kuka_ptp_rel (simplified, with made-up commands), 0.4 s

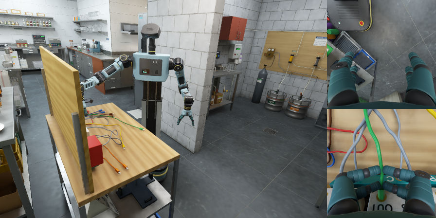R joints 45 43 -30 60 52 -94 -42, 533 -436 950, -2 2 -100, 75 66 0, 1, tips 19 -8 109, 19 9 109, -19 9 108, -19 -9 109. L joints -29 14 13 121 19 -95 -94, 270 341 834, 0 0 -100, 0 100 0, 112, tips 19 66 131, 19 -66 131, -19 -66 131, -19 66 131. Torso joints 813. Base. Camera 1659 189 1540, -92 -3 -39, -6 100 5

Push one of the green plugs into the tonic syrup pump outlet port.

R: PTP_REL {A1 -2.66, A2 1.43, A3 0.82, A4 5.04, A5 0.86, A6 -0.95, A7 2.56}
R: GRIP(0.2)
L: PTP_REL {A1 -0.28, A2 0.00, A3 0.27, A4 0.10, A5 0.22, A6 0.20, A7 -0.18}
